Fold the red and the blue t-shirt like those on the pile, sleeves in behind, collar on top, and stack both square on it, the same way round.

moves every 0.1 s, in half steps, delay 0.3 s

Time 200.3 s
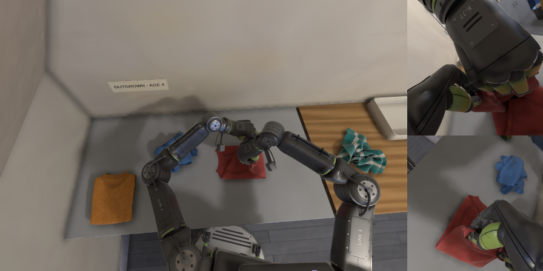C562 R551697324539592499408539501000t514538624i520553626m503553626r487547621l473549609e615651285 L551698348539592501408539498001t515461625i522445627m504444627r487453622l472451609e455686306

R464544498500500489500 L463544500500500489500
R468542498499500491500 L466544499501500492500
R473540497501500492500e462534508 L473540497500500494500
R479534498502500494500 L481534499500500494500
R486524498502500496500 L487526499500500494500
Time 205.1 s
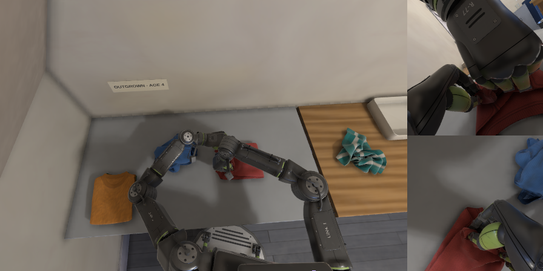C562 R532720323557582500418557500000t514538624i520553626m503552626r487547621l473549609e589664290 L532721348556583501417556500001t515460625i522445627m504444627r487453622l472451609e441702291

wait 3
R501496498t505532484i500481491m502490495l499501501 Lt505466483i497522490m500513494r500499500l500499500
Rt503518492i501492496m502499497r499508501l498508502 Lt503480491i499509496m500504496r500492501l498493501
R499496497t502496499i501509499m501511499r499520502l498517501 L499496497t501505498i499493498m500490499r499483501l498481501
R499496497499500502500t501482501i502519500m501516500r499524501l500523500 L499496497499500502500t500518500i499484499m501487499r500475501l500479500
R498496495t501480501i500519500m500514500r501515500 L499496497t500521500i498483499m500487499r501482500l502481499
R500496496501500503500t500483501i500514500m500512500r501508498 L500496500499500502500t500518500i499486499m500490499r501490498
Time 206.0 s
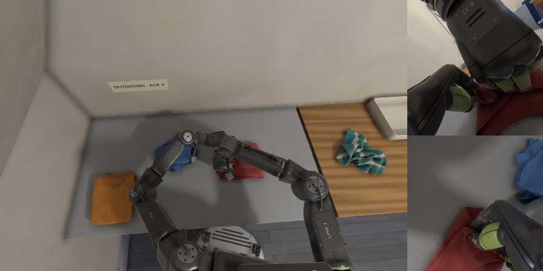C562 R532719324557582500418557500000t514539624i520554626m504554625r487551622l471553610e589664290 L531721348556583501417556500002t515460625i523444627m504443627r487449622l471448610e441702291

R499496497501500503500t500494500i500504500m500506500r501504499l501504499 L498494499501500503500t500506500i499495500m500495500
R499496497501502503500t500499500 L499494497500500504500i500499500m500498500r500499499
R499496497t500501500 Li500501500
L501498498t500499500
Li500501500
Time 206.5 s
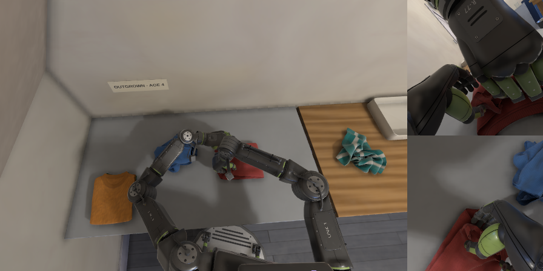C562 R531719323556583500417556500039t515520624i521574625m504572625r487572622l472574609e589664290 L531720348554584500416554499039t515480624i521426625m504427625r488428621l472425609e441702292

hold
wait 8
R495488496500500504500 L494486500500500504500
R488476493501502509500 L487474499501498509500
R482464492501504513500 L481462499502498512500
R480460490500506515500 L480458500501500513500
